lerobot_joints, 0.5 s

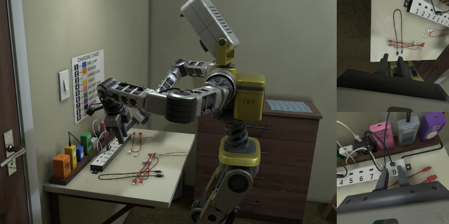R joints 87 40 -117 112 29 -61 98, 511 -154 73, 67 1 -74, 1 -100 0, 25. L joints 108 77 -105 106 115 -87 28, 374 316 212, -10 -34 -93, 1 -94 35, 27. Torso joints 425. Base. Camera -22 1434 672, 19 -94 -29, -98 -21 3
{"right_j1.pos": 87.2, "right_j2.pos": 40.1, "right_j3.pos": -117.1, "right_j4.pos": 111.9, "right_j5.pos": 28.9, "right_j6.pos": -61.4, "right_j7.pos": 97.6, "right_grip.pos": 23, "left_j1.pos": 108.2, "left_j2.pos": 77.1, "left_j3.pos": -105.5, "left_j4.pos": 106.3, "left_j5.pos": 115.0, "left_j6.pos": -86.5, "left_j7.pos": 27.5, "left_grip.pos": 24, "t1.pos": 425.0, "forward.pos": 0.0, "left.pos": 0.0, "turn_left.pos": 0.0}

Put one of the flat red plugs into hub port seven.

{"right_j1.pos": 96.1, "right_j2.pos": 43.2, "right_j3.pos": -119.3, "right_j4.pos": 122.5, "right_j5.pos": 41.1, "right_j6.pos": -66.9, "right_j7.pos": 82.9, "right_grip.pos": 25, "left_j1.pos": 108.1, "left_j2.pos": 77.1, "left_j3.pos": -105.5, "left_j4.pos": 106.3, "left_j5.pos": 114.9, "left_j6.pos": -86.4, "left_j7.pos": 27.5, "left_grip.pos": 24, "t1.pos": 425.9, "forward.pos": 0.0, "left.pos": 0.0, "turn_left.pos": 0.0}
